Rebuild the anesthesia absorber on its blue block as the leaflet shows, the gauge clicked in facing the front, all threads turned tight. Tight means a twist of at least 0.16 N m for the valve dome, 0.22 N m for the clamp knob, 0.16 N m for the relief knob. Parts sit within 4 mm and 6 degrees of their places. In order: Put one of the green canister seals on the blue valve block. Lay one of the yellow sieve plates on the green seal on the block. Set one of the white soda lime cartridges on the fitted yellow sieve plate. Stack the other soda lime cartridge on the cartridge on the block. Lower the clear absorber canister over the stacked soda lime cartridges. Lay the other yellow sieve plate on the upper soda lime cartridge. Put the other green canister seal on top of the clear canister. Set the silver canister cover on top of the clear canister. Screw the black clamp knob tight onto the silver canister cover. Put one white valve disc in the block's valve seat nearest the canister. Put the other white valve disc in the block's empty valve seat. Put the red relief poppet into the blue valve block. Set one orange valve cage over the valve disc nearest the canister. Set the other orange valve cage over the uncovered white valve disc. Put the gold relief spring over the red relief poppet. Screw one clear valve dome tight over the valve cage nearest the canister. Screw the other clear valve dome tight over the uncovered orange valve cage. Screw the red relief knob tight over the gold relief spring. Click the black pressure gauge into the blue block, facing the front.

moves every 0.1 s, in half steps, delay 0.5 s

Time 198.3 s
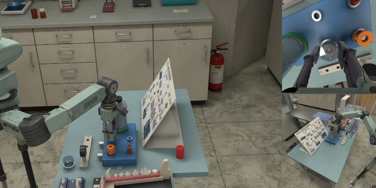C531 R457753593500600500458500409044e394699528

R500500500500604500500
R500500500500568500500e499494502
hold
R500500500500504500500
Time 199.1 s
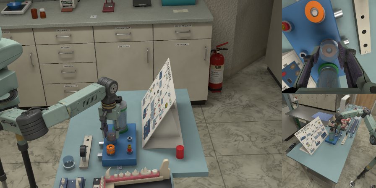C531 R457753593500600500406500534044e393695529

hold
hold
R500500500500492500500
R500500500500456500500
R500500500500416500500
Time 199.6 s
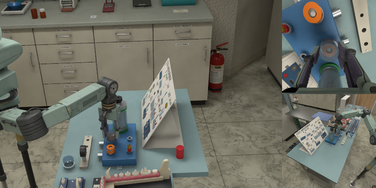C531 R457753593500600500407500536045e393695529

R500500500500392500500
R500500500500390500500
R499500502500390500500e511534496
R500500503500388500500
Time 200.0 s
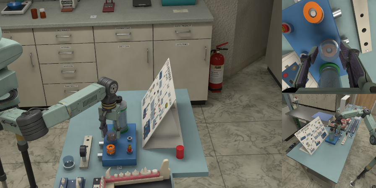C531 R457753593500600500406500534054e393695529

R500500500500390500500
R500500500500392500500
R500500500500392500500e501506498
R500502500500388500500e500498500
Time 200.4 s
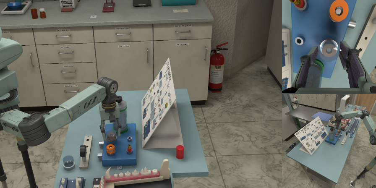C531 R457753593500600500405500467054e395700528

R500500500500388500500
R500500500500396500500e503510500
R500500500500434500500
hold
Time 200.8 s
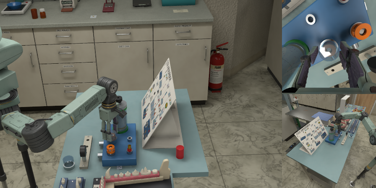C531 R456753593500600500457500409054e397707527

R500500500500496500500
R500500500500500500487
hold
R500500500
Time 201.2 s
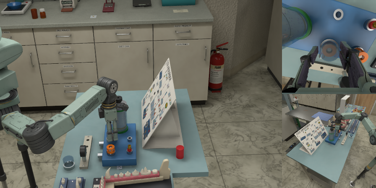C531 R457753593500600500534500406054e397708527

hold
R500500500500508500500
R500500500500544500500
R500500500500584500500
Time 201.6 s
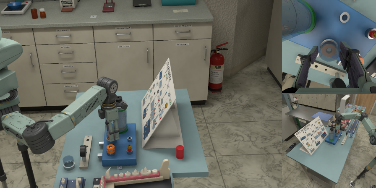C531 R457753593500600500544500410054e397708527

R500500500500606500500
R500500500500610500500
R500500500500612500500
R500500500500610500500
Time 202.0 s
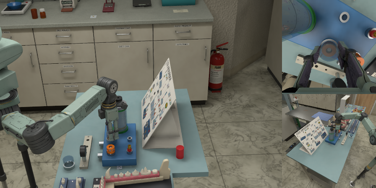C531 R456753593500600500543500410044e397708527

R500500500500610500500
R500500500500612500500e496490502
R500500500500612500500e500500500
R500500500500612500500
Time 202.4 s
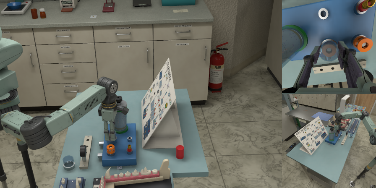C531 R457753593500600500476500403044e395702528

R500500500500610500500e494476505
R500500500500602500500e500500500
R500500500500566500500
R500500500500526500500
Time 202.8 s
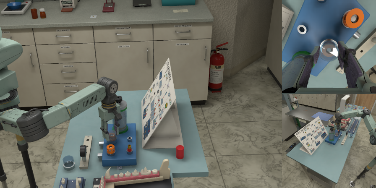C531 R457753593500600500414500449044e393696529

hold
hold
R500500500500498500510
hold
